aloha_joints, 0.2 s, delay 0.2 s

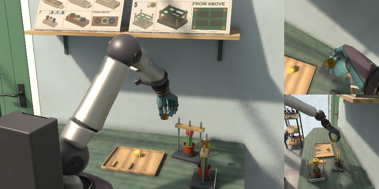R joints 33 33 34 89 -26 27 8, 647 -52 204, 0 0 -100, 100 4 0, 28, tips 15 28 123, 21 71 125, 4 70 125, -13 66 122, -27 68 109. Torso joints 718. Camera -613 -582 739, 85 43 -31, 45 -89 -1
[0.573, 0.577, 0.600, 1.560, -0.451, 0.474, 0.144, 0.29, 0.015, 0.028, 0.123, 0.021, 0.071, 0.125, 0.004, 0.070, 0.125, -0.013, 0.066, 0.122, -0.027, 0.068, 0.109, 0.718]

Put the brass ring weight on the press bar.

[0.731, 0.731, 0.685, 1.299, -0.386, 0.625, -0.120, 0.13, 0.016, 0.042, 0.119, 0.020, 0.061, 0.123, 0.004, 0.066, 0.124, -0.013, 0.066, 0.122, -0.027, 0.068, 0.109, 0.718]
